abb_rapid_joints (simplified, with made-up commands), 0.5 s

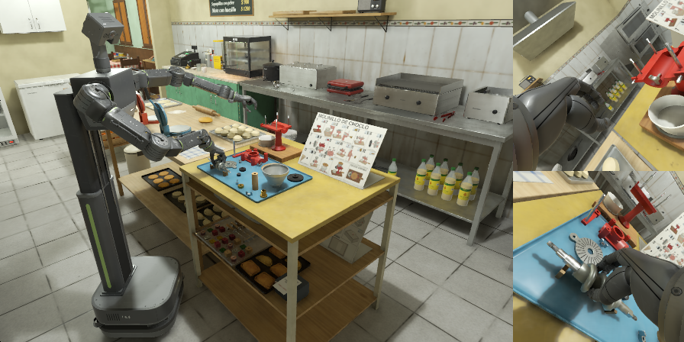R joints 48 5 -79 75 28 -53 35, 506 122 50, 0 0 -100, 76 65 0, 26, tips 12 22 104, 20 58 105, 4 63 105, -8 33 50, -18 34 44. L joints 87 60 -113 58 35 -9 72, 683 538 230, 44 10 -89, -87 -20 -45, 26, tips 12 -20 104, 20 -58 105, 5 -59 105, -9 -34 56, -18 -33 50. Torso joints 896. Base. Camera 761 -1521 765, -3 91 -42, 100 2 -3
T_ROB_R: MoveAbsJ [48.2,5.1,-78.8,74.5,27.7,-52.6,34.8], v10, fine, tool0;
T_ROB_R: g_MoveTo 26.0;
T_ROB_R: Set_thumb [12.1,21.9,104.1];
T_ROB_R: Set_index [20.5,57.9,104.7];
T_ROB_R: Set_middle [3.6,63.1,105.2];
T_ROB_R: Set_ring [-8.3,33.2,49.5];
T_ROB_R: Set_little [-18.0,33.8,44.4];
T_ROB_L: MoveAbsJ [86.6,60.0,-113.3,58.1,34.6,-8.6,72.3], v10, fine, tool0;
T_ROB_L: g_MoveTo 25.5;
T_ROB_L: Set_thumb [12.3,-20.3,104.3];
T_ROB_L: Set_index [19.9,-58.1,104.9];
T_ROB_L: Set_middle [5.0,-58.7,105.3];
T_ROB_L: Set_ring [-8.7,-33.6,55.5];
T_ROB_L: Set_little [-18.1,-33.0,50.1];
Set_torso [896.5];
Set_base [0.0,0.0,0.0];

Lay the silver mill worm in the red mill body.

T_ROB_R: MoveAbsJ [52.0,6.7,-78.1,81.4,30.5,-58.7,36.3], v100, fine, tool0;
T_ROB_R: g_MoveTo 11.0;
T_ROB_R: Set_thumb [15.9,50.8,92.3];
T_ROB_R: Set_index [18.1,45.0,100.4];
T_ROB_R: Set_middle [4.7,47.3,99.4];
T_ROB_R: Set_ring [-8.3,33.7,48.5];
T_ROB_R: Set_little [-17.9,34.3,43.9];
T_ROB_L: MoveAbsJ [86.5,60.2,-113.1,58.3,34.4,-8.6,72.4], v10, fine, tool0;
T_ROB_L: Set_thumb [12.2,-20.0,104.2];
T_ROB_L: Set_index [20.5,-58.9,104.6];
T_ROB_L: Set_middle [5.0,-58.6,105.4];
T_ROB_L: Set_ring [-8.7,-33.5,55.5];
T_ROB_L: Set_little [-17.4,-33.1,49.6];
Set_base [0.1,0.1,0.0];
